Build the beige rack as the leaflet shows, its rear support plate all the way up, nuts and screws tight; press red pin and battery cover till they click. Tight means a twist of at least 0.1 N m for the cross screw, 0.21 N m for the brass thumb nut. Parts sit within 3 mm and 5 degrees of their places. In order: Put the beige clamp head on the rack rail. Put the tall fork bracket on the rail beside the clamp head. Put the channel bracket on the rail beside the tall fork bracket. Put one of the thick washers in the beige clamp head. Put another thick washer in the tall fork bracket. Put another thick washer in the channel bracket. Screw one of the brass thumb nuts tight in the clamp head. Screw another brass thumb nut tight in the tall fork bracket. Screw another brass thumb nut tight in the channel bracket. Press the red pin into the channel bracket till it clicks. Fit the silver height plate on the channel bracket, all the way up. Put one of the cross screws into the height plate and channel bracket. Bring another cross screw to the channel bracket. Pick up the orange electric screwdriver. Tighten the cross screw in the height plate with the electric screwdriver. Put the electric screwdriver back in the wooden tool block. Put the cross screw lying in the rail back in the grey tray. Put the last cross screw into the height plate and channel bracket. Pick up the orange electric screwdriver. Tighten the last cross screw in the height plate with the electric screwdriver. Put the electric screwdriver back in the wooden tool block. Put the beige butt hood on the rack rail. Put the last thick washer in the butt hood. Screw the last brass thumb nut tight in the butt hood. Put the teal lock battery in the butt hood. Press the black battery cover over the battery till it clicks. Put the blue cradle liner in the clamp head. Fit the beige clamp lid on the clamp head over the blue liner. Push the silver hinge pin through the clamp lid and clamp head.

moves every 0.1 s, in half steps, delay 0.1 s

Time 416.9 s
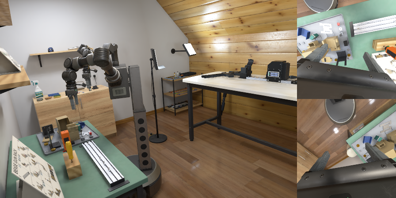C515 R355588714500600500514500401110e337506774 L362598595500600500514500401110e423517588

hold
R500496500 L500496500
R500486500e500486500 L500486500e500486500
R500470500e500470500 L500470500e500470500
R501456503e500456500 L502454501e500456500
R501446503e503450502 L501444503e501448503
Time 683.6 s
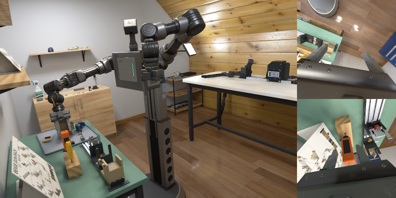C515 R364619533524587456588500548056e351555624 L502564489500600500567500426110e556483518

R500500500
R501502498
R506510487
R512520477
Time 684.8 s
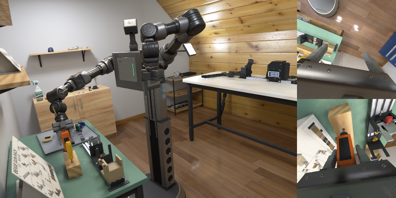C515 R371630519524586456588500548056e366558609 L502564489500600500567500426110e556483518

R500500500
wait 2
R500500500500500500460
R500500500500500500460
R500500500500500500460
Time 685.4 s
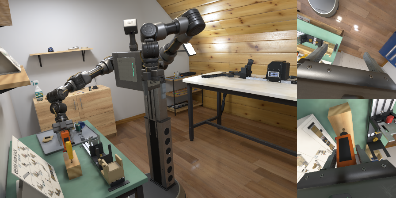C515 R371631519524586456588500548056e367558608 L502564489500600500567500426110e556483518

hold
R499498502500500500460
R499498502500500500490
R500490500500500500490
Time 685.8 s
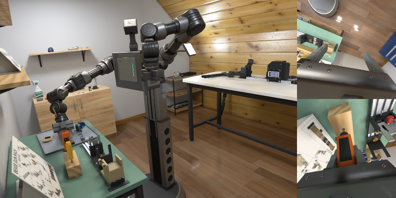C515 R371631519524586456588500548042e367558608 L502564489500600500567500426110e556483518

R500472500500500500490
R500448500
R500432500
R502422501
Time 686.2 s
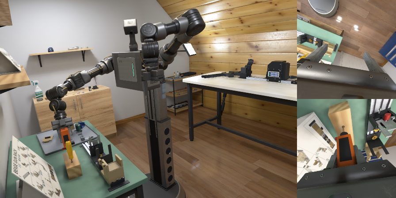C515 R371625519524587456588500548042e366556609 L502564489500600500567500426110e556483518

R501420503
R501418510497490505500
R504416521488472512500e456456530
R504426535480454518500
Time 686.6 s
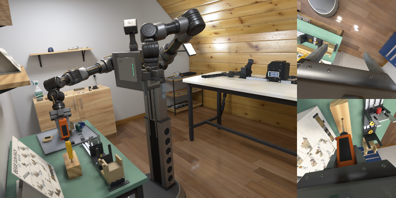C515 R371610520524586456586503551042e362548610 L502564489500600500567500426110e556483518

R504444547474442524500
R504468551470436526500
R501484552468434530500
R498500553467436531500
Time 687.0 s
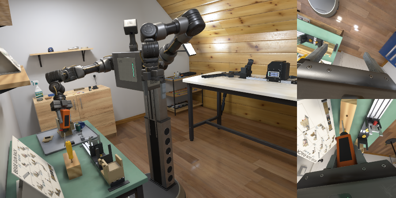C515 R372600528528582451558526577042e351544622 L502564489500600500567500426110e556483518

R498514553466438533500
R497526555466438533500
R496536553466438533500
R493542554465440535500
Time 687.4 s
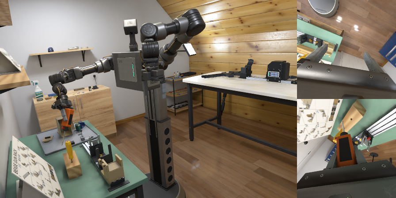C515 R371604538532577445515553583042e342548636 L502564489500600500567500426110e556483518

R496546553464442536500
R496546553463444538500
R498544553463444538500e482522568
R500544554462444540500e485520563
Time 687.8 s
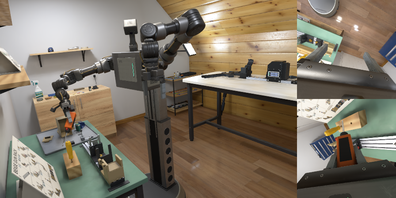C515 R370613548536572440471569566042e337554649 L502564489500600500567500426110e556483518

R503542553461446542500e489522561
R507542551459448541500e493528561
R509542550458448542500e495526558
R513542548458450542500
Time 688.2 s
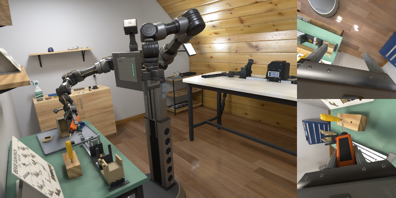C515 R371620557539566436437570535042e335559661 L502564489500600500567500426110e556483518

R516542547459452545500
R525544548459452545500
R530544546456454546500
R537546543456456546500
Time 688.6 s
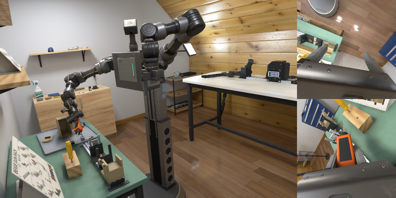C515 R375630567543559432413548487042e335564671 L502564489500600500567500426110e556483518

R542550542456456546500
R544558539460460543500
R542568530463468538500
R533574522473478528500
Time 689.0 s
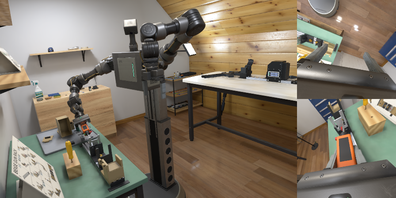C515 R382640574546552428412513454042e337571678 L502564489500600500567500426110e556483518

R521568512486488515500
R505546503e512522488
hold
R500504500
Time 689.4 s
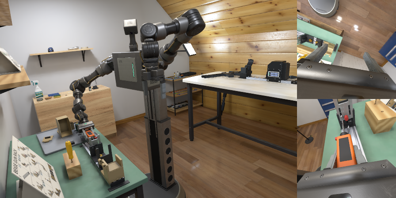C515 R386652577546550427416500446042e341580678 L502564489500600500567500426110e556483518

hold
hold
R505490491
R510484483498498499500
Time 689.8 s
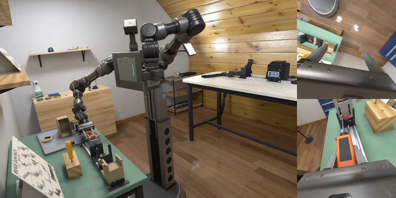C515 R386652577546550427415500447042e341580677 L502564489500600500567500426110e556483518

R512484479
R511492486
R509496489
R509498489
